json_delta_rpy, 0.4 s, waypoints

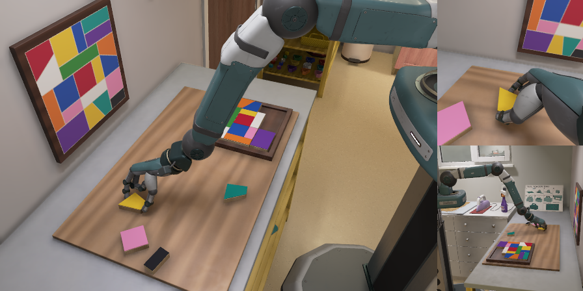R 729 41 34, 29 43 -85, 83 -56 0, 33, tips 15 14 124, 15 80 125, 6 44 68. Base. Camera 492 621 746, 3 -75 -66, -100 -5 0

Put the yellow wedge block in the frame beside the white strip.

{"arm": {"position": {"x": 1.1, "y": 0.4, "z": 0.3}, "rotation": {"roll": -6.6, "pitch": 4.5, "yaw": 7.0}, "grip": 0.19, "thumb": {"thumb_x": 0.5, "thumb_y": 6.5, "thumb_z": -0.6}, "index": {"index_x": 0.7, "index_y": -6.8, "index_z": -0.7}, "middle": {"middle_x": 0.0, "middle_y": 0.0, "middle_z": -2.6}}}
